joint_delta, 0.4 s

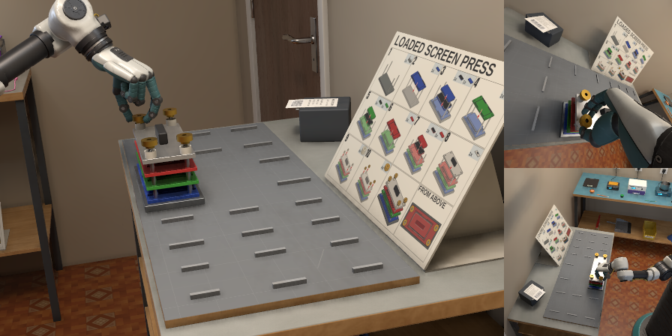R joints 33 -7 79 -37 -89 52, 569 -264 993, 1 0 -100, 56 -83 0, 22, tips 14 29 124, 24 65 125, 6 66 126, -10 43 56, -22 42 51. Torso joints 442. Base. Camera -192 -1424 1327, 64 70 -32, 73 -68 -7

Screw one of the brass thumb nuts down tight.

R500501498501499499509t500496500i500503500m500506500r500500500l501500500 B500500500
